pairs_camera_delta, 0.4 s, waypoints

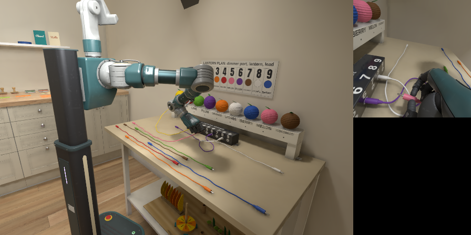R 135 90 1049, 44 83 35, 44 13 -89, 0, tips 18 36 106, 19 58 108, 6 45 63, -10 43 56, -22 41 51. Base. Camera 442, 2 -96 -29

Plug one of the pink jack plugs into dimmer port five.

position x=+15 y=+20 z=+62 rotation rx=-0.9 ry=-10.4 rz=-3.8 grip=+1 thumb thumb_x=+1 thumb_y=+9 thumb_z=-4 index index_x=+1 index_y=-8 index_z=-5 middle middle_x=+0 middle_y=+0 middle_z=+0 ring ring_x=+0 ring_y=-1 ring_z=+0 little little_x=+0 little_y=+0 little_z=+0 | base forward=+0 left=+0 turn_left=+0.0
